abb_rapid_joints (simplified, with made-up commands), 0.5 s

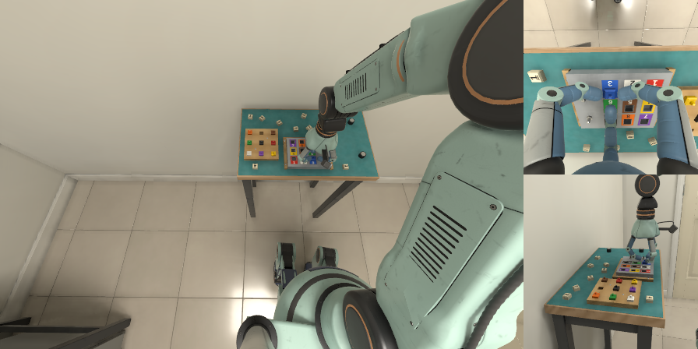R joints -11 19 118 -4 33 -52, 390 77 833, -1 0 -100, 42 91 -1, 23, tips 0 -21 132, 18 9 132, -15 9 132. Torso joints 203. Base. Camera 36 217 1429, 41 5 -91, 11 -99 0
MoveAbsJ [-10.5,19.3,117.8,-3.6,33.4,-51.5], v10, fine, tool0;
g_MoveTo 23.4;
Set_thumb [0.0,-21.2,132.0];
Set_index [17.9,8.8,132.1];
Set_middle [-15.5,9.0,131.6];
Set_torso [203.4];
Set_base [0.0,0.0,0.0];

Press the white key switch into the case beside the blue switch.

MoveAbsJ [-20.0,20.4,113.6,-5.8,36.9,-31.3], v150, fine, tool0;
g_MoveTo 25.6;
Set_thumb [0.0,-21.1,132.9];
Set_index [18.7,10.1,132.1];
Set_middle [-17.2,10.3,132.1];
Set_base [-0.1,0.0,0.0];
